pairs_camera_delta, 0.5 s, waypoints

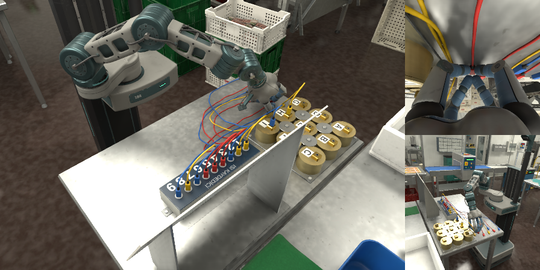R 248 -127 1108, 46 29 84, -3 -94 34, 9, tips 0 -18 156, 18 0 156, 0 10 151, -10 0 151. Base. Camera 717, -1 -71 -71

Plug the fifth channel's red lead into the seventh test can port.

position x=+0 y=-29 z=-29 rotation rx=+1.6 ry=+2.0 rz=+4.4 grip=+1 thumb thumb_x=+0 thumb_y=+3 thumb_z=-1 index index_x=-6 index_y=+0 index_z=-3 middle middle_x=+0 middle_y=+4 middle_z=+2 ring ring_x=-3 ring_y=+0 ring_z=+2 | base forward=+0 left=+0 turn_left=+0.0
